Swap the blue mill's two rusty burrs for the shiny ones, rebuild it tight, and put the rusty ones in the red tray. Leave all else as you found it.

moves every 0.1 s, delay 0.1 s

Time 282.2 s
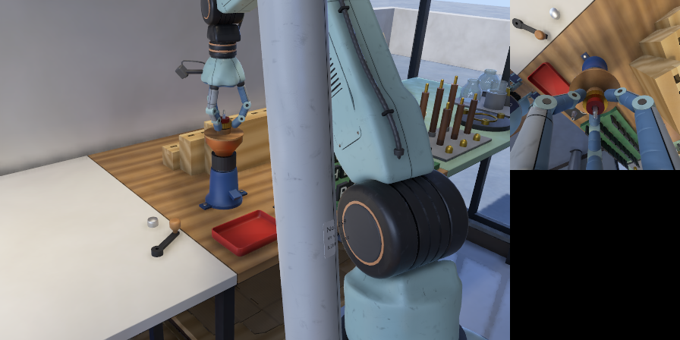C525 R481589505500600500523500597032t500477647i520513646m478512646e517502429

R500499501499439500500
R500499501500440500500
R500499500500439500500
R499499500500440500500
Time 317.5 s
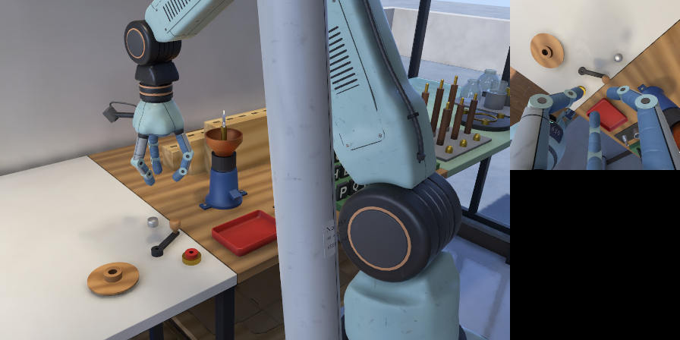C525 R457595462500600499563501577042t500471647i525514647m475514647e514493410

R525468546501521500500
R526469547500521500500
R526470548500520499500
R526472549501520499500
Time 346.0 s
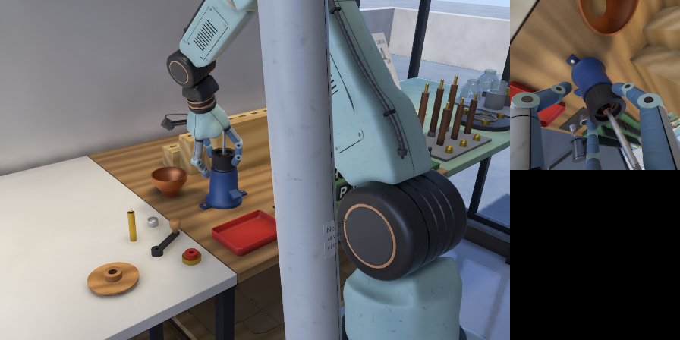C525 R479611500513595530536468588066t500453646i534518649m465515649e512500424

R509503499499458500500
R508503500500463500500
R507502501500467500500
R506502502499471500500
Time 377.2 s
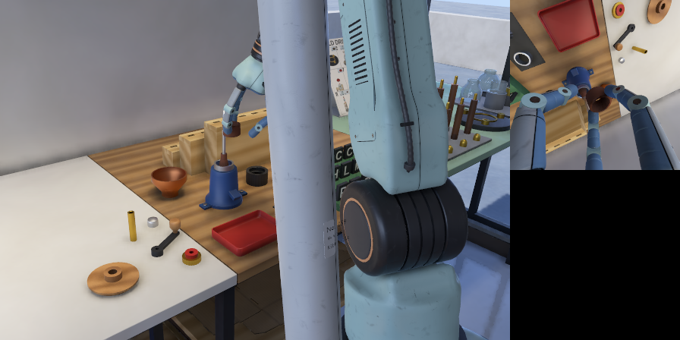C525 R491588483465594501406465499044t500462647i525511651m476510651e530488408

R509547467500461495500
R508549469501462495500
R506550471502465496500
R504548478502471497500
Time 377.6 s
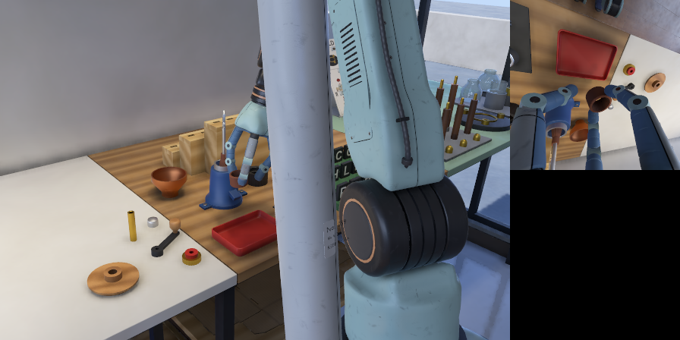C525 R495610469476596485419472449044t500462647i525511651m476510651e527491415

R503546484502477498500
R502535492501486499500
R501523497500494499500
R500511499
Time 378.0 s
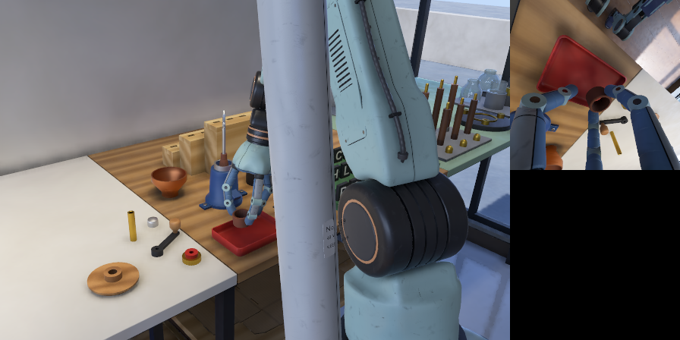C525 R496625465482597482432475431044t500462647i525511651m476510651e523497424

R500503500501500500500
hold
R500499500500500500500
hold
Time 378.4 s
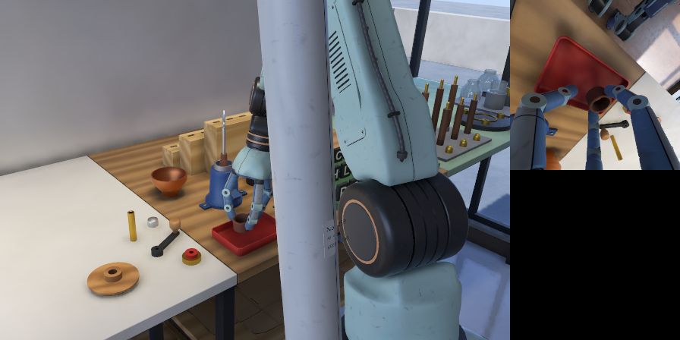C525 R496626465483597482433475430044t500462647i525511651m476510651e523497424

hold
R501504499
R502508498
R501511498
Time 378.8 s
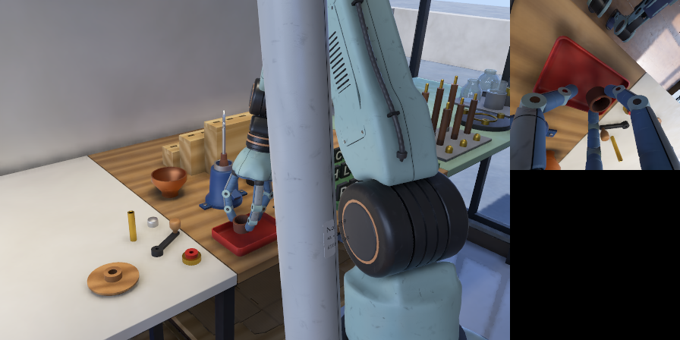C525 R496628464483597482432475431044t500462647i525511651m476510651e522497425

R500512500
R500511500
R500508500
R500504500
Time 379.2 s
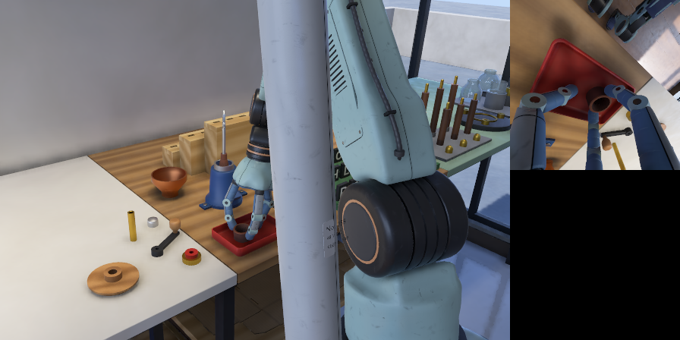C525 R496632464483597482432475431044t500462647i525511651m476511651e521500428

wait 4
Ri494499499m505499499
R500501500i499500500m501500500
Rt500498500i502501500m498501500
R500499500t500495500i504502499m497502499
R500492501t500489500i511507497m489508497
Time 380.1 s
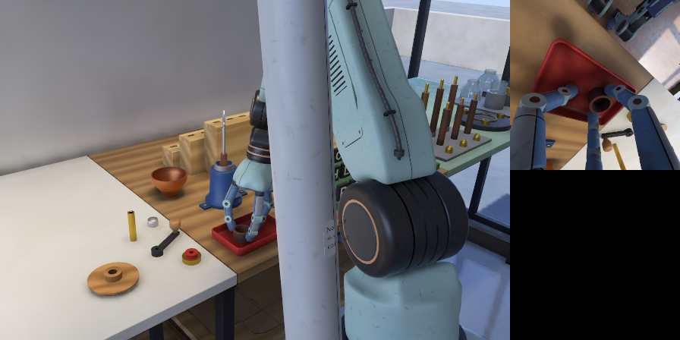C525 R496633464483597482432475431047t500462647i526512651m474511651e521500428

R499483503t500490500i512510496m488510497
R497471510499500501500t500497500i507507497m493507497
R495461518498500502500t500505500i501503498m499502498
R493455526497500502500t500508500i498500499m502500499
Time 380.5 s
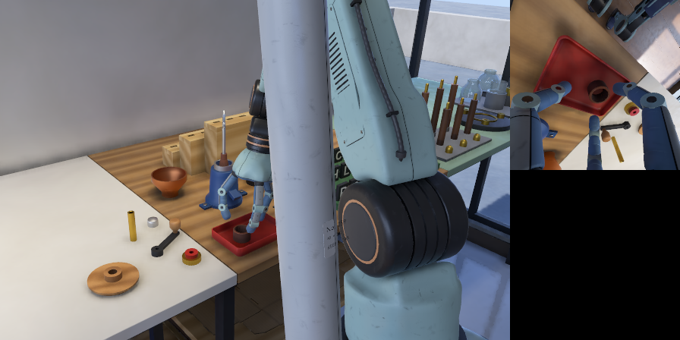C525 R495623467482597482433474431070t500453647i536520648m465520647e523496423

R492452529497500502500t500508500
R491450531497500503500i498499500
R491450532496500504500
R490450533496500504500
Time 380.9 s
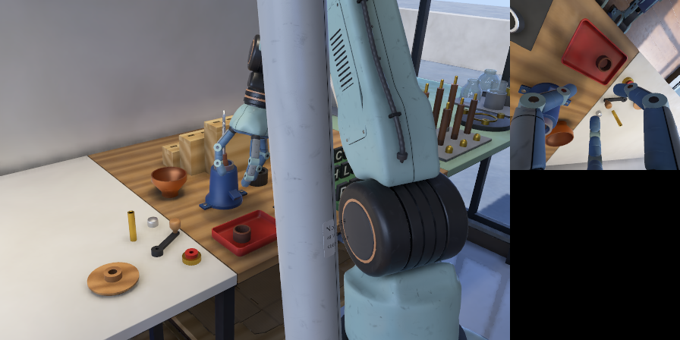C525 R492602479478595478434468432061t500462647i534519647m466519647e525496423

R490451534496500504500
R490456535496500503500
R489465535496500503500
R489480534497500503500
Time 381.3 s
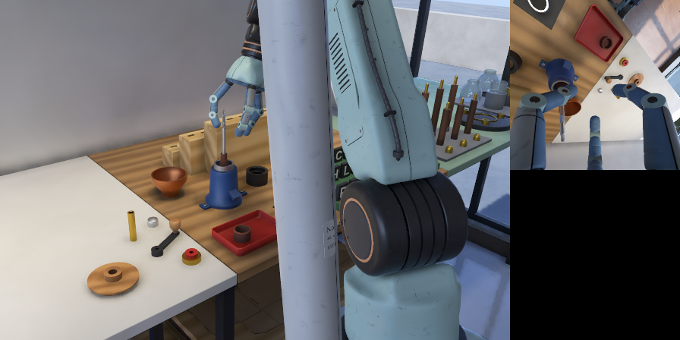C525 R487582494474592472436462434061t500462647i533519647m466519647e525501432

R491499530498500503500
R493523523498500503500
R495540517497500503500
R497547511498500503500
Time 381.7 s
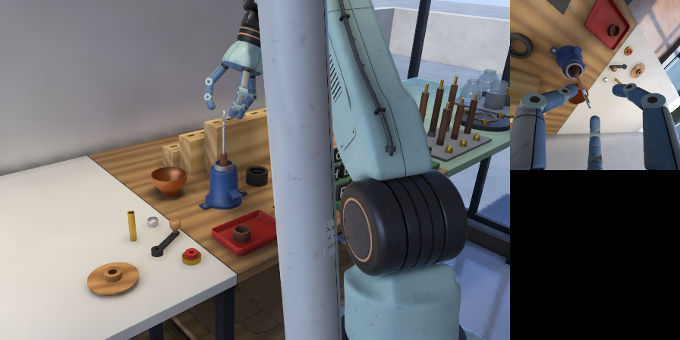C525 R484585505470590469437457435061t500462647i533519647m466519647e523512444

R499545506499500502500
R499535501
R499524500
R500511500500501500500
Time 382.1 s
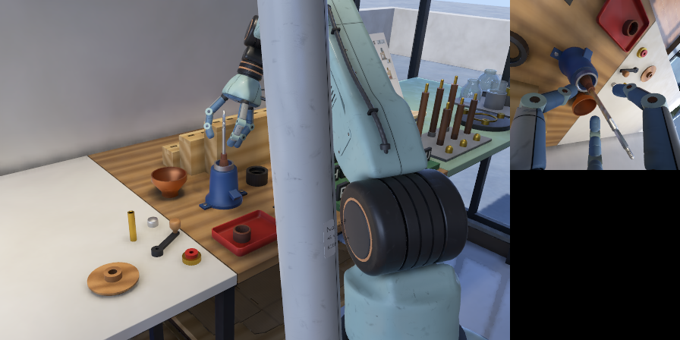C525 R483602507468589467439454436061t500462647i533519647m466519647e522518448

hold
R500500500500500500500
hold
hold
hold
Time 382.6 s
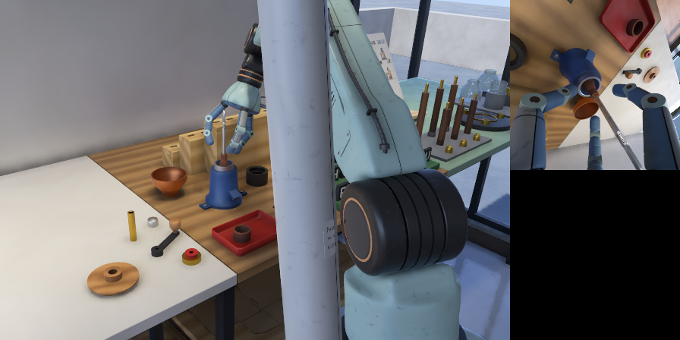C525 R483604508468589467438454436061t500462647i533519647m466519647e522518449

R500505500500491500500t500504499i496498499m504498499
R499511501500484500500t500511497i487493496m513493496
R498513501500488500500t500505499i494497499m505497499
R500511500t500498501i502501501m498501501
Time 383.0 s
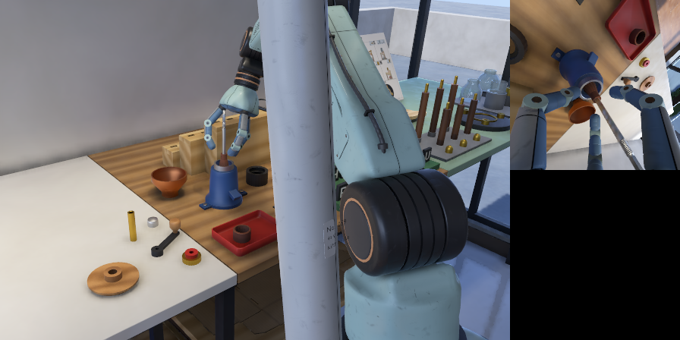C525 R483608508473589462449454428043t500470645i525514645m474515645e520523452

R500506500
hold
R500501500i502501500
hold
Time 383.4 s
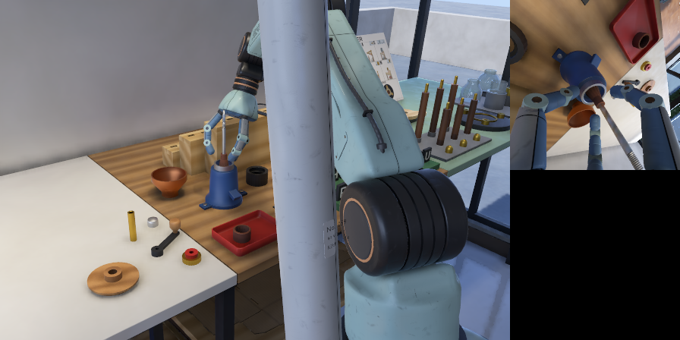C525 R483609508474589462449454427054t500465647i530517647m469518646e520523452

hold
hold
Ri494497502m505497502
hold
Rm505497502
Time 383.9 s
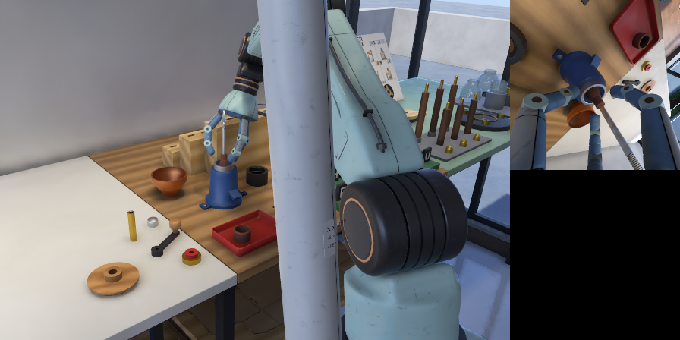C525 R483609508473589462449454427050t500465647i527516648m472516648e520523452

Ri494496501m506496501
Ri493496500m507496500
Ri492495500m508495500
Ri491495499m509495499
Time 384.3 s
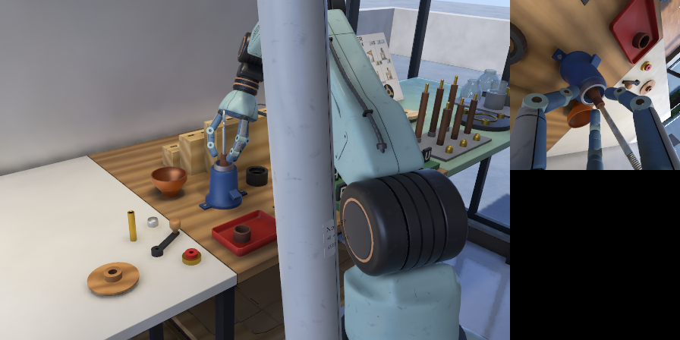C525 R483609508473589462449454427038t500465647i520511649m480512649e520523452

Ri491495498m509495498
Ri490494497m510494497
Ri490494496m510494496
Ri489494496m511494496
Ri489495495
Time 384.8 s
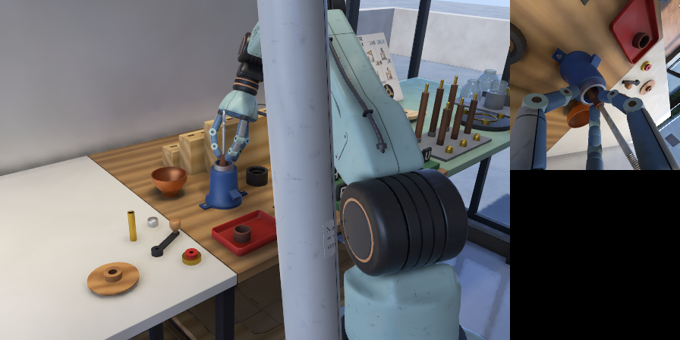C525 R483609507473589462449454427026t500465647i513506648m487506648e520523452

R500499501i489496495m510496496
R500496501m510497495
R501490501i489497495
R501480501500502500500
R501470500500505500500
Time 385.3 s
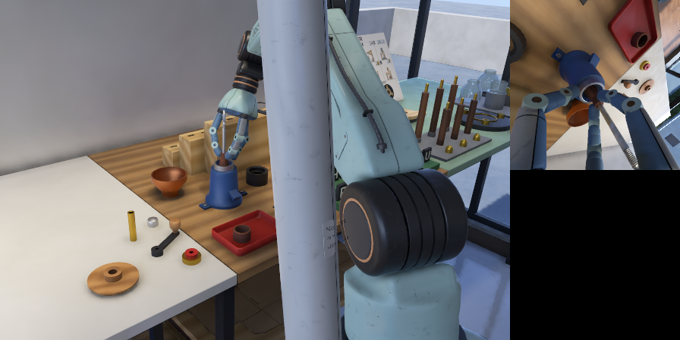C525 R483606507473589462449454428026t500465647i513505648m487506648e521522451

R502456500500510500500
R502445499500515500500
R502438499500518500500
R503439498500520500500
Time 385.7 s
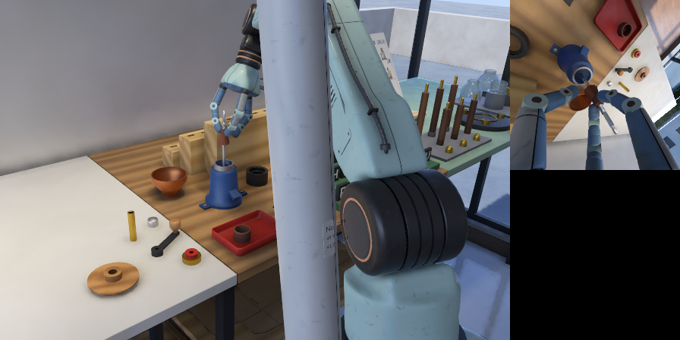C525 R483587507467589468437454437026t500465647i513505648m487505648e524511443

R504452494500517500500
R506468489500514501500
R510493481500514501500
R516514472499516500500
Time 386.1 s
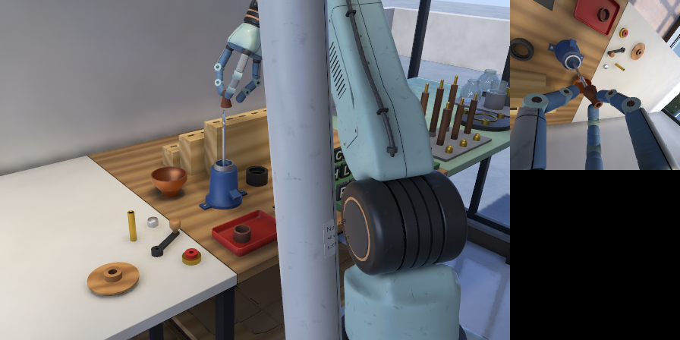C525 R485569504460589477424454454025t500465647i513504648m487504648e528501432

R520533464499520500500
R521545460500524500500
R521550460500525500500
R519552462500524499500
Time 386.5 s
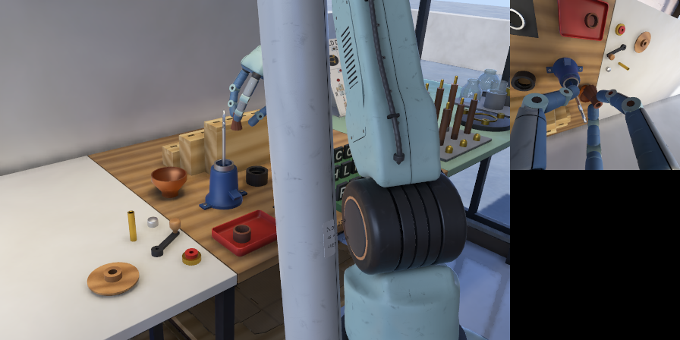C525 R493585489454588491414453481025t500465647i513504648m487504647e531490415

R518555465500523499500
R516557467499521500500
R512555474499518500500
R509551482500515499500
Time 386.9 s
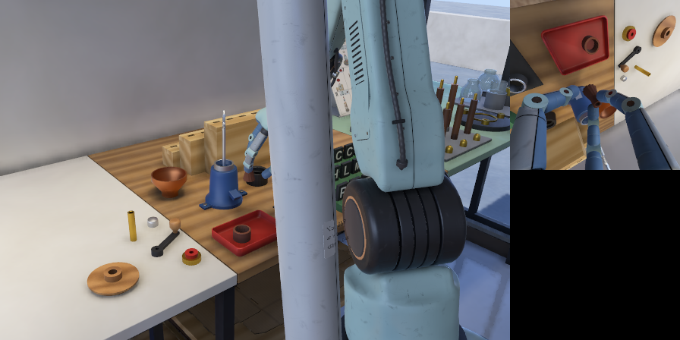C525 R500609475453588506413452511025t500465647i513504648m487504647e532489413

R505539490500509499500
R502526495500504499500
R501513499
R500504500
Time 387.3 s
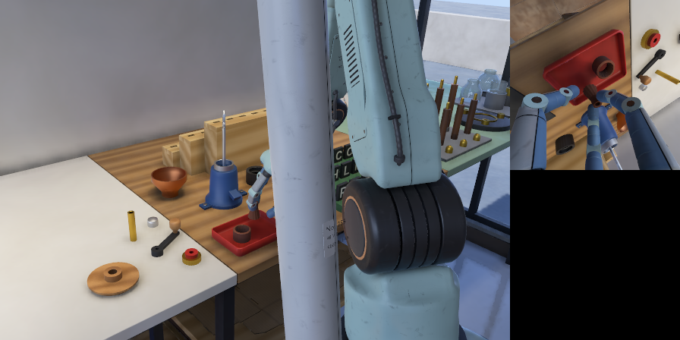C525 R503624471455589511414454521025t500465647i513504648m487504647e531493420

hold
hold
hold
hold
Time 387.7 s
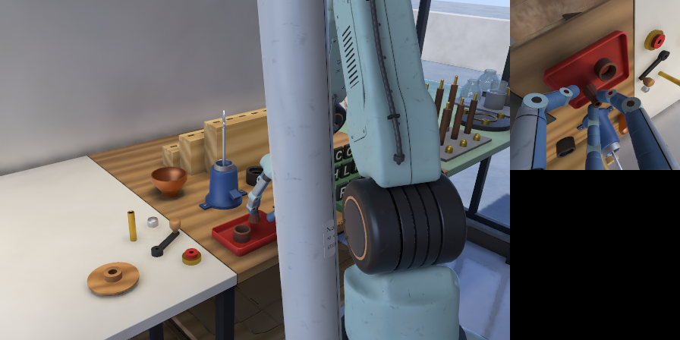C525 R503624471455589511414454521025t500465647i513504648m487504647e531493420

hold
R499499500
hold
hold
hold
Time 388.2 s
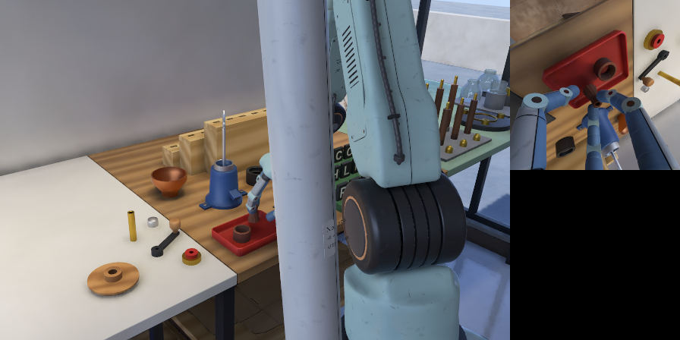C525 R502624471455589511414454521025t500465647i513504648m487504647e530493420

R499504500
R499508501
R499511501
R500511500
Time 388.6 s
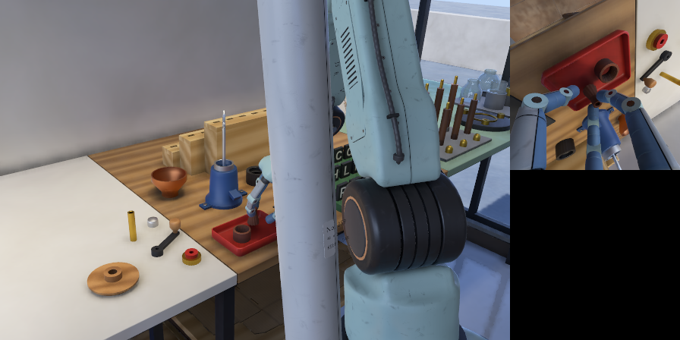C525 R502627471455589511414454521025t500465647i513504648m487504647e530494423

R500509500500501501500
R500508500
hold
hold
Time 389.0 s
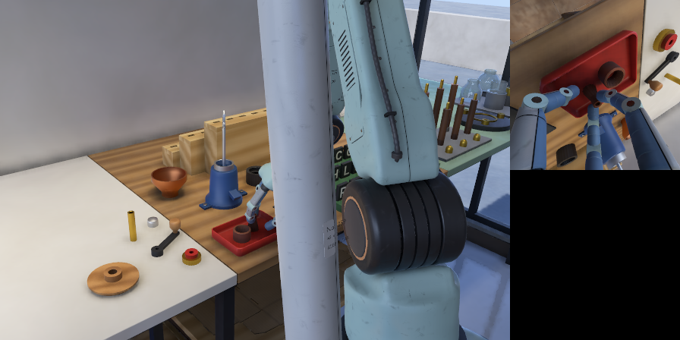C525 R502630471455588511414453521025t500465647i513504648m487504647e530496426

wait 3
Ri494499498m505499498
Ri499500500m501500500
Rt500498500i502501500m498501500
R500498500t500495500i504502500m497502500
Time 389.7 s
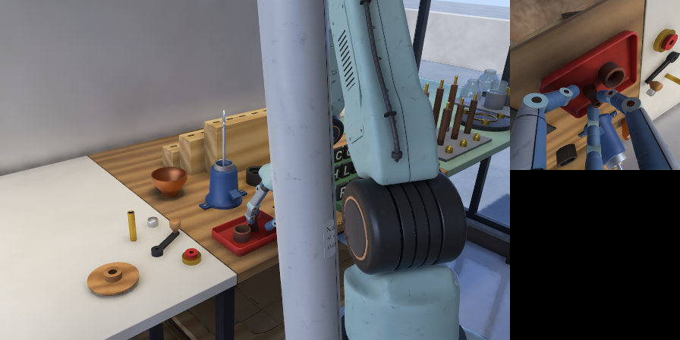C525 R502630471455588511414453522027t500465647i513504648m486504648e530496426

R500493500t500490500i513509499m487509499
R503487501t500492500i519513499m482513499
R513483505t500499500i514511499m486511499
R525482509500500499500t500505500m493506500
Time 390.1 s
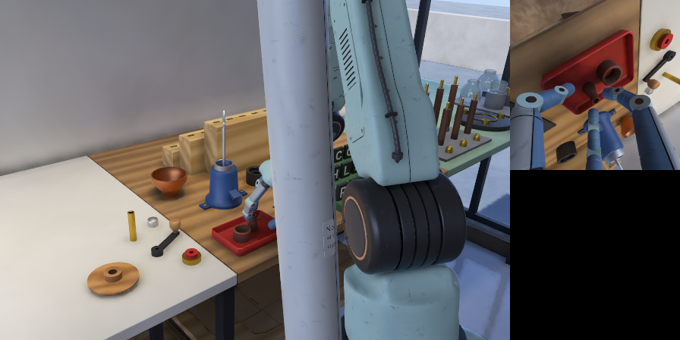C525 R503626472455588511414453521054t500456647i527514647m473514647e531494422

R538484515t500508500i502502500
R547485519t500506500m500501500
R552487521
R550491520i499500500
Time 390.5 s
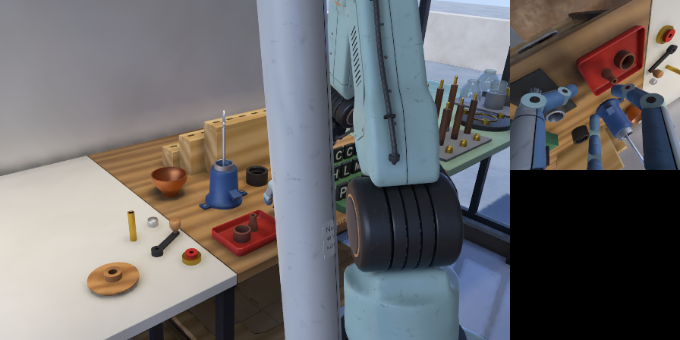C525 R520619478455589512414453521056t500464647i531518647m469518647e538493422

R540497516500500499500
R530503512
R516509507
R505512503
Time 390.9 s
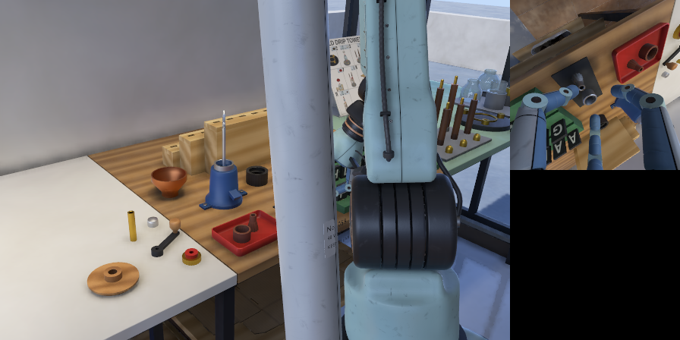C525 R537618484455589511414454521055t500464647i531518647m469518647e544495427

R500508501
hold
hold
hold
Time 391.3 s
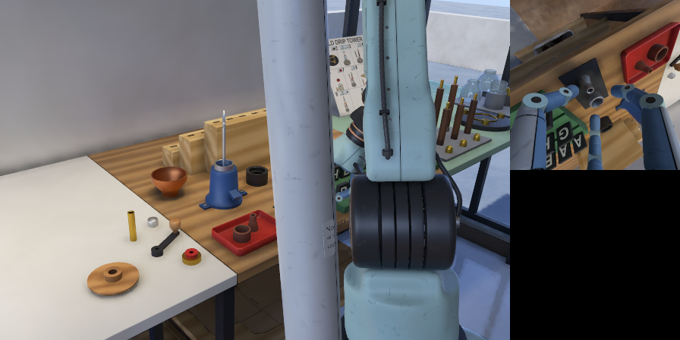C525 R537621485456589511414454521055t500464647i531518647m469518647e544496428

hold
R501506502499491500500
R502512504499484499500
R502516503500488500500
R501516501500495500500
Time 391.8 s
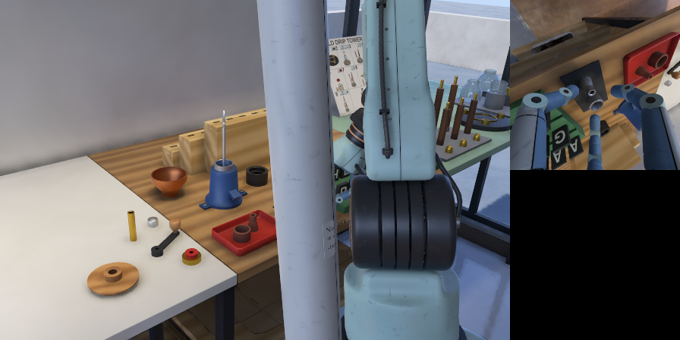C525 R537624486455589504411455509055t500464647i531518647m469518647e546500434

R500515500
R500514500
R500508500
hold
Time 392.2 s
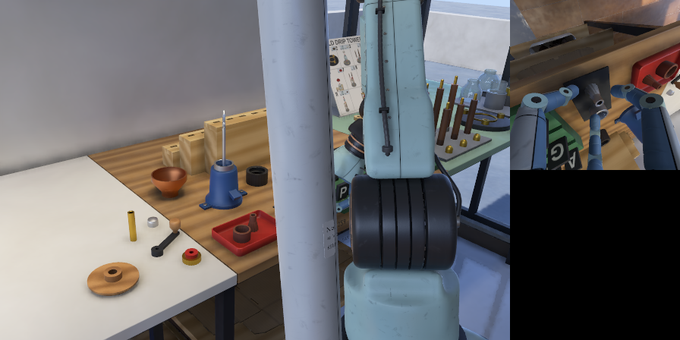C525 R538631486455589503411455507055t500464647i531518647m469518647e547503438

hold
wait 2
Ri494497502m506497502
hold
Ri494497502m506497502
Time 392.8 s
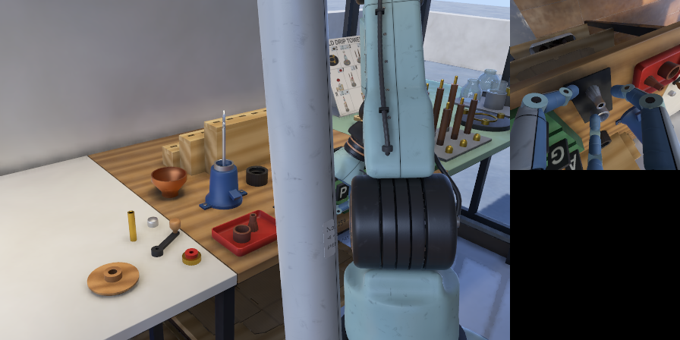C525 R538631486455589503411455508052t500464647i528516648m471517648e546503438

Ri493496501m507496501
Ri492495500m508495500
Ri491494499m509495499
Ri490494498m510494498
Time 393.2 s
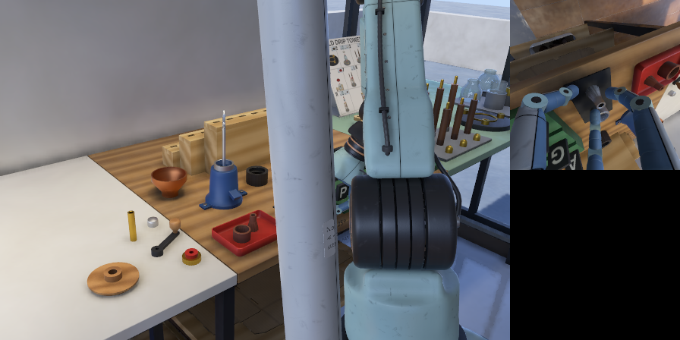C525 R538631486455589503411455508039t500464647i520512649m480512649e546503438

Ri490494497m510494497
Ri490494496m510494497
Ri488494495m510494496
Ri488495494m511495496
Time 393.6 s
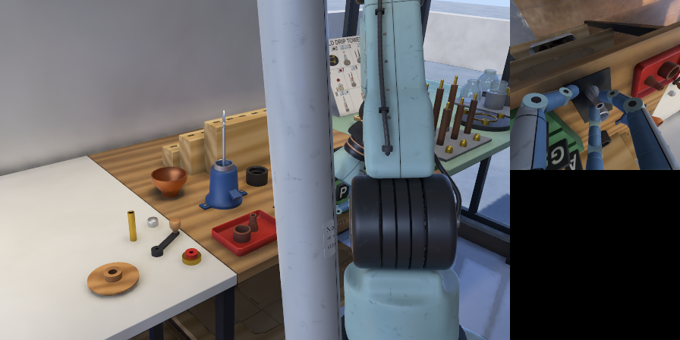C525 R537631486455589503411455508027t500464647i513506648m487506648e546503438

Ri488497495m510497496
R500500500
R500493500i489498495m511498495
R498483501
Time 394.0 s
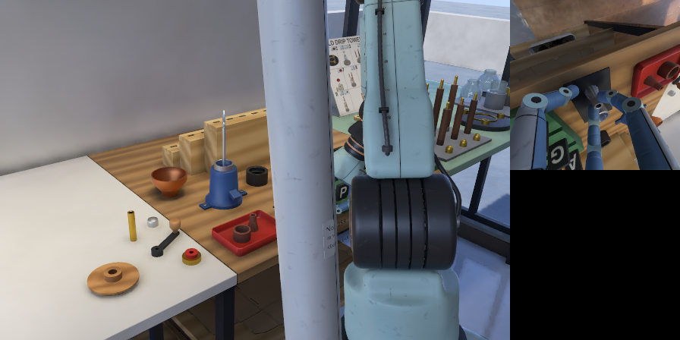C525 R537630486455589503411455508026t500464647i512505647m487505648e546502437

R489471504
R479461507
R470454510
R465451513
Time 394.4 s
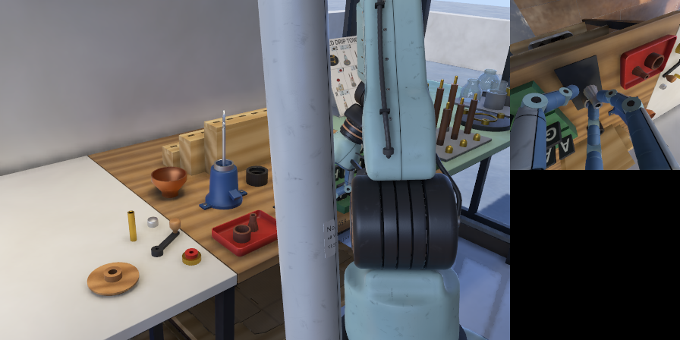C525 R531617488455589504411455508026t500464647i513504647m487505648e541496427

R461452514
R459453514
R459453514
R459454515
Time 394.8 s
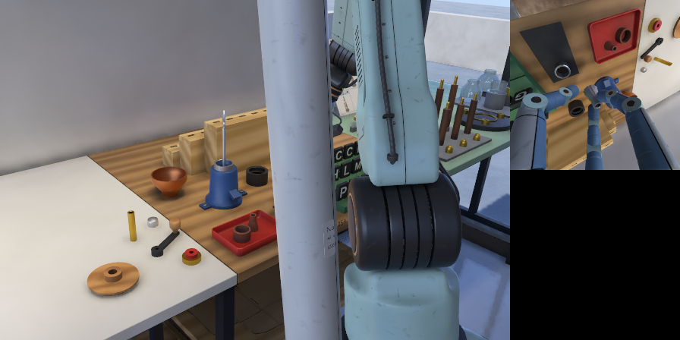C525 R514596494455589503411455508026t500464647i513504647m487505648e535491418

R458456515
R458457515
R459460515
R462467514500500500500
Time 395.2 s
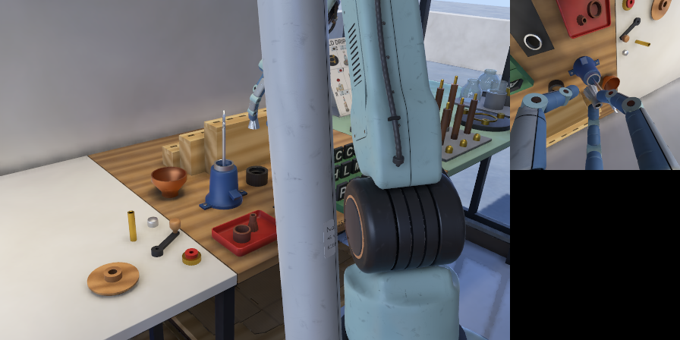C525 R496576501455589503411455507026t500464647i513504647m487505648e531491417

R468479512
R476492509
R488504504
R497510501
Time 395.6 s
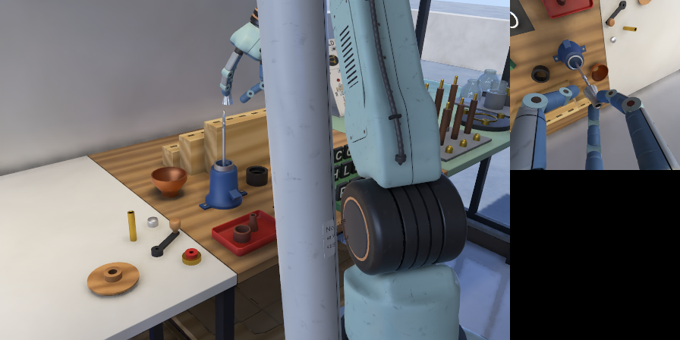C525 R484569505456590503411455507026t500464647i513504647m487505648e529493420

R500508500
R500503500
hold
hold
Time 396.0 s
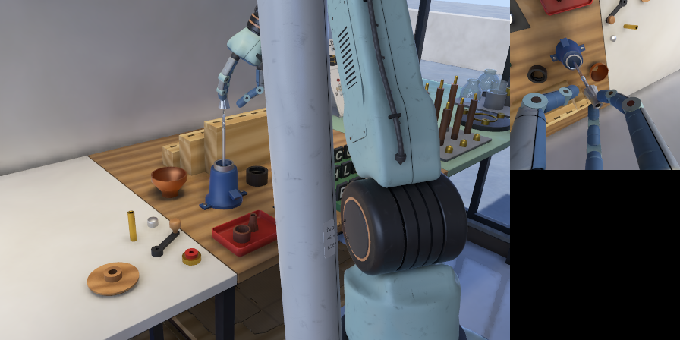C525 R483572505455589503411455508026t500464647i513504647m487505648e529493421

hold
R500500501
R499500501500500499500
R498501501500500498500
R499503501
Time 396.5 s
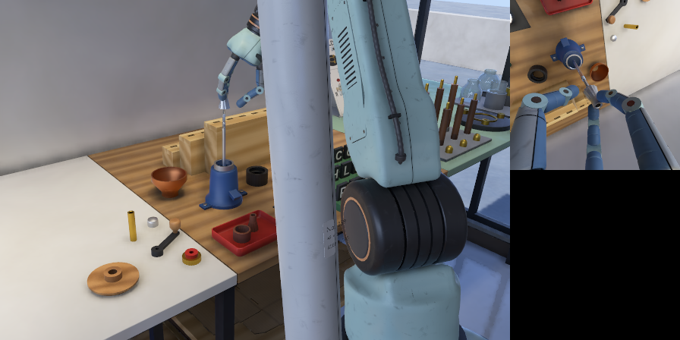C525 R483572506456590503411456507026t500464647i513504647m487505648e528494421

R500504500
R500505500
R500505500
R500505500
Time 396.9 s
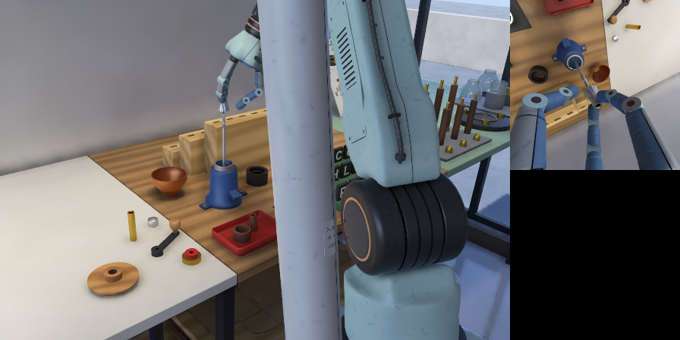C525 R483574506457590503410456507026t500464647i513504647m487505648e528494422

R500505500
R500505500
R500505500
R500505500
